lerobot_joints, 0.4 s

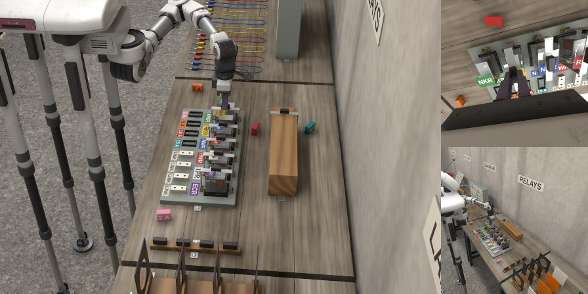R joints -73 100 82 135 77 88 117, 571 21 142, 0 -1 -100, 0 -100 1, 13. Torso joints 672. Base. Camera 731 -1653 1312, -8 77 -63, 100 10 -1
{"j1.pos": -72.9, "j2.pos": 100.0, "j3.pos": 82.3, "j4.pos": 135.4, "j5.pos": 77.2, "j6.pos": 87.9, "j7.pos": 116.9, "grip.pos": 12, "t1.pos": 672.2, "forward.pos": 0.0, "left.pos": 0.0, "turn_left.pos": 0.0}

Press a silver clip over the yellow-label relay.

{"j1.pos": -73.3, "j2.pos": 99.5, "j3.pos": 83.3, "j4.pos": 135.8, "j5.pos": 78.2, "j6.pos": 87.5, "j7.pos": 117.0, "grip.pos": 0, "t1.pos": 672.2, "forward.pos": 0.0, "left.pos": 0.0, "turn_left.pos": 0.0}
